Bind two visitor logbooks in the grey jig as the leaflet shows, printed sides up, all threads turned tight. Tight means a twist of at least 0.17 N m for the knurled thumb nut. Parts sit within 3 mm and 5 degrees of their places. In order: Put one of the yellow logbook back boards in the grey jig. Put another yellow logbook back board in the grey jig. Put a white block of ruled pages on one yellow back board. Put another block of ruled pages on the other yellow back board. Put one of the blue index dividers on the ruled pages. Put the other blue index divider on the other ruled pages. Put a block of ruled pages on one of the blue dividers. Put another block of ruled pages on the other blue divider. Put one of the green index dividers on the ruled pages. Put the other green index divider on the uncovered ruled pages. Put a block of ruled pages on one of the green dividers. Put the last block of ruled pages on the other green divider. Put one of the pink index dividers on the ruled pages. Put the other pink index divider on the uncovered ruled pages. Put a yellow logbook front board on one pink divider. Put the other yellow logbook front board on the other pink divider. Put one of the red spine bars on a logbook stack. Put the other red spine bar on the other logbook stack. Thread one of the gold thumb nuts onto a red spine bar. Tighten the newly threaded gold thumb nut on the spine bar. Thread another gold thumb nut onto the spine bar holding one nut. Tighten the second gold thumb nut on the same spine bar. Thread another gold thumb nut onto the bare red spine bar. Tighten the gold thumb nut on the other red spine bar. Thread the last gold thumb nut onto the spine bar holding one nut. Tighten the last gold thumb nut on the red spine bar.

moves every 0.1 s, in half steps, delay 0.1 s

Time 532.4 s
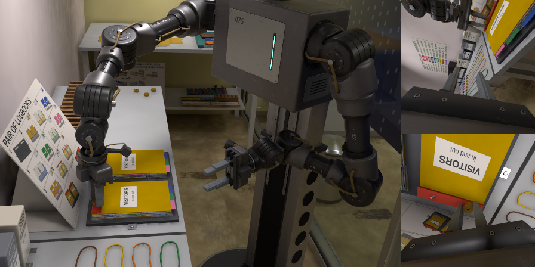C527 R439680494499600501546501411024e448591550 L510661497419510443508600505040e620667510

hold
hold
R500500500500500500510
hold
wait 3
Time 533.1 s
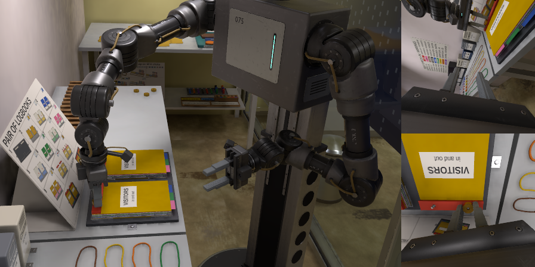C527 R439680494500600501537501407024e448591550 L510661497419510443508600505040e620667510

hold
hold
hold
R502500501500492500500
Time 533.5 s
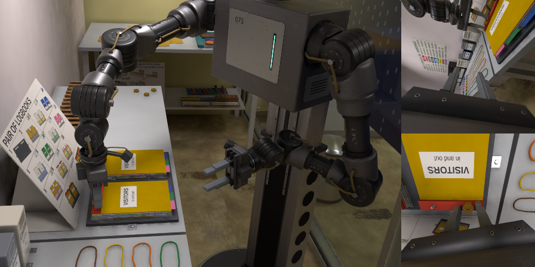C527 R439681494500600501537501407034e448591550 L510661497419510443508600505040e620667510

R500500500500454500500
R500500500500414500500
R500498500500392500500e497474497
R500498500501388498500
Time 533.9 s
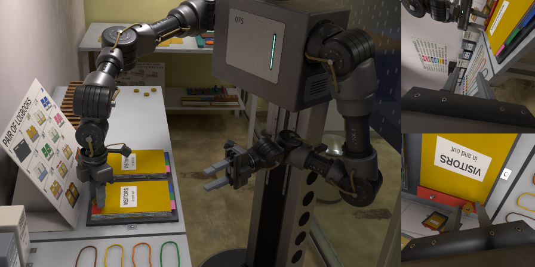C527 R439681494499600500579501438034e447588549 L510661497419510443508600505040e620666510

R500498500501388498500
R500500500500388500500
R500500500500388500500e502472494
R500500500501388498500
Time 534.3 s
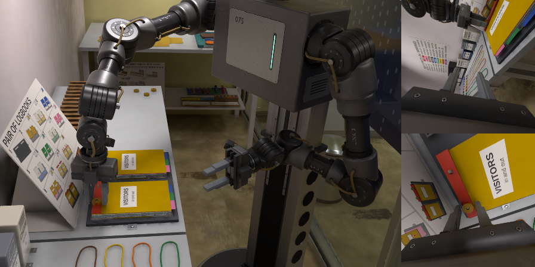C527 R439681494500600500599500517034e448583548 L510661497419510443508600505040e620666510

R500498500500388500500
R500500500500388500500e502490501
R499500502500388500500e497500501
R499500502501390498500e499502502
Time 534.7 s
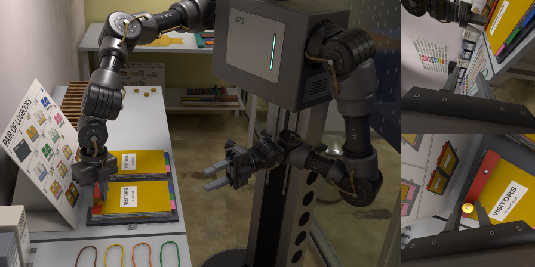C527 R439681494500600500555500584034e448580548 L510661497419510443508600505040e620666510

R500500500500388500500e498500499
R501500498500386500500e501502498
R501498498500388500500e499504502
R500498500500388500500
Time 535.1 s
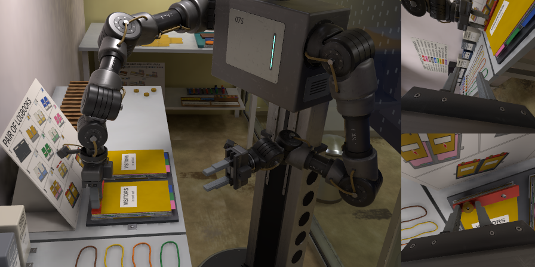C527 R439680494500600500466500594034e448581548 L510661497419510443508600505040e620666510

R499500502500388500500e498496499
R500500500501388498500e501504498
R499502502501388498500e498508499
R500500500500388500500e498502499
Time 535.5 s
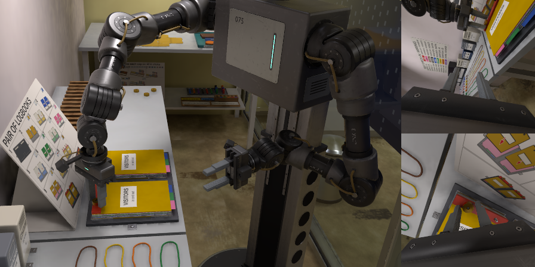C527 R439681494500600500412500548034e448581548 L510661497419510443508600505040e620666510

R500500500500388500500e501498503
R500500500500388500500e501496498
R500498500500386500500e499498502
R502498501500388500500e497502501
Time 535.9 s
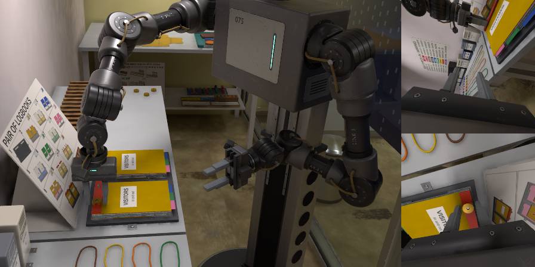C527 R439680494500600500406500467034e448580548 L510661497419510443508600505040e620667510

R500500500501388498500e501502498
R500500500501390498500e502500501
R500500500500388500500
R500498500500396500500
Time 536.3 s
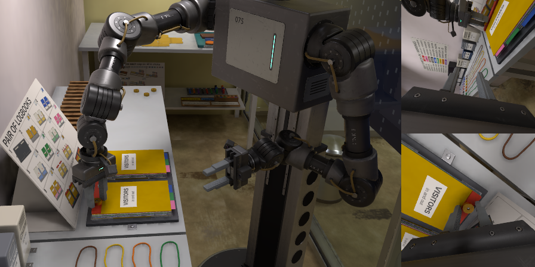C527 R439680494500600500460500408034e448579547 L510661497419510443508600505040e620666510

R499500502500432500500
R500500500500474500500
hold
R500500500500502500479
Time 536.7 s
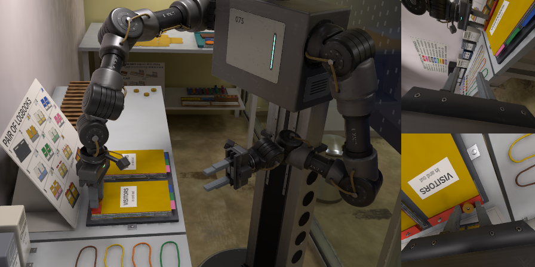C527 R439681494500600500490500401034e449577547 L510661497419510443508600505040e620666510

hold
R500500500500500500500
hold
hold
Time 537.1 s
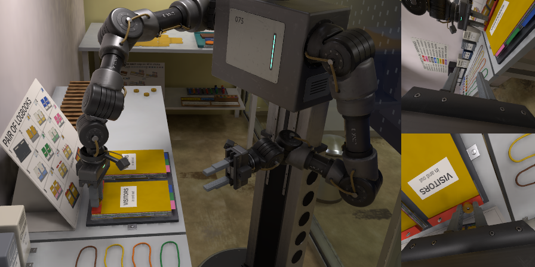C527 R439681494500600500489500401023e449577547 L510661497419510443508600505040e620666510

hold
R500500500500508500500
R500500500500546500500
R500500500500586500500
R500500500500606500500
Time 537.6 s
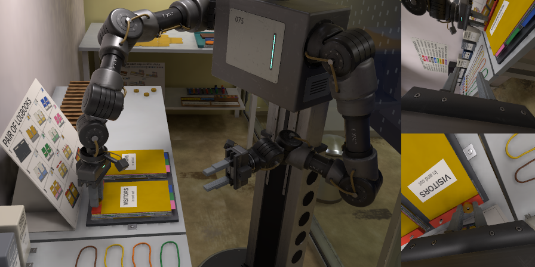C527 R439680494500600500467500406023e449580547 L510661497419510443508600505040e620666510

R500500500500612500500
R500500500499614502500
R502500501499612502500
R502500501500612500500
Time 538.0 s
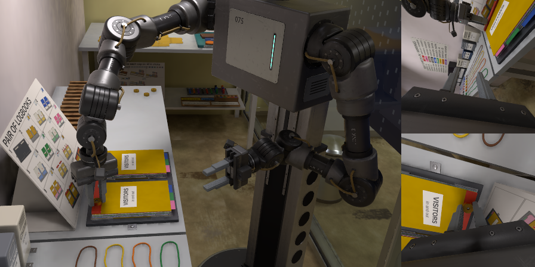C527 R439681494499600501405500469023e448585549 L510661497419510443508600505040e620666510

R502500501500614500500
R502500501499612502500
R502500501499612502500e499508502
R502500501498612499500e496500500
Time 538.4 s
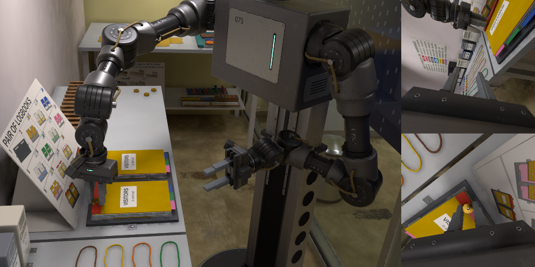C527 R439681494499600501409499540023e448589549 L510661497419510443508600505040e620666510

R502500501500612500500e500500500
R502500501500614500500e501500498
R502500501499614502500e500500500
R502500501499612502500e500502500
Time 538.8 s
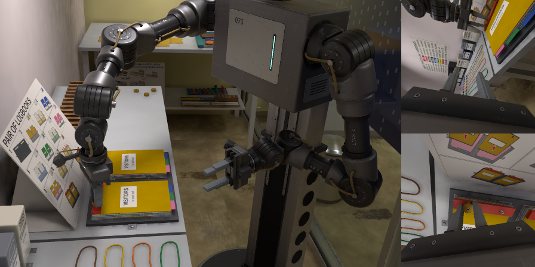C527 R439681494500600501468499595023e447589549 L510661497419510443508600506040e619666510

R500500500500490500500e501500498
hold
hold
hold
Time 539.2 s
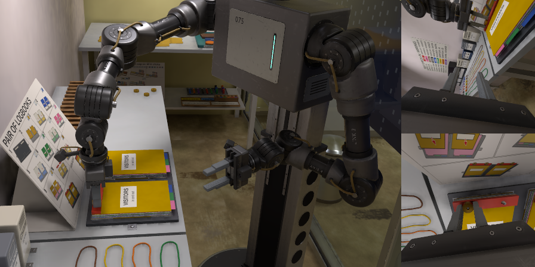C527 R439681494500600501473499596023e448589549 L510661497419510443508600505040e620667510

hold
R500500500500506500500
R500500500500512500500
R500498500500516500500
R500498500500514500500
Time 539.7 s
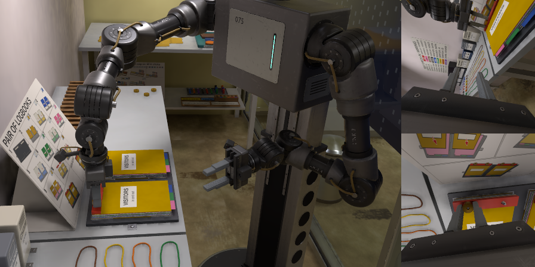C527 R439681494500600501477499597024e448589549 L510661497419510443508600505040e620667510

R500500500500510500500
hold
hold
R500500500500502500517
